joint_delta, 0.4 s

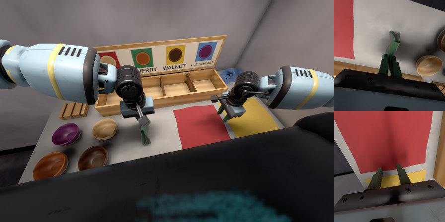R joints 103 72 -102 122 -101 76 -38, 380 -345 75, -1 -1 -100, 100 0 -1, 40. L joints 125 17 -114 110 99 -67 88, 397 39 136, 0 0 -100, 0 100 0, 8. Torso joints 465. Base. Head -12 55. Camera 146 -14 551, 56 -11 -82, -20 -98 0

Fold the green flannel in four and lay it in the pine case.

R498499499498499498500500 L543512551479567436461496 T501 B500500500
